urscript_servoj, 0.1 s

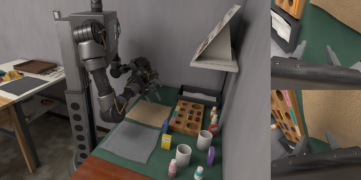R joints 15 17 -56 124 -12 -99 167, 406 -71 94, 51 4 -86, -86 12 -50, 55. L joints 0 7 -21 126 -47 -92 -27, 426 123 95, 54 -7 -84, -83 9 -55, 55. Torso joints 796. Base. Camera 343 -1065 668, -6 89 -45, 100 7 1
servoj([0.2647, 0.3016, -0.9747, 2.1619, -0.2181, -1.7322, 2.9116]) # right
rq_move(127) # right
servoj([0.0050, 0.1257, -0.3672, 2.1992, -0.8127, -1.6101, -0.4721]) # left
rq_move(127) # left
set_torso([0.796])
set_base([0.000, 0.000, 0.0000])

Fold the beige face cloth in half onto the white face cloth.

servoj([0.2677, 0.2997, -0.9769, 2.1596, -0.2185, -1.7355, 2.9171]) # right
servoj([0.0013, 0.1227, -0.3599, 2.1985, -0.8098, -1.6049, -0.4847]) # left
set_base([-0.022, 0.001, -0.1074])
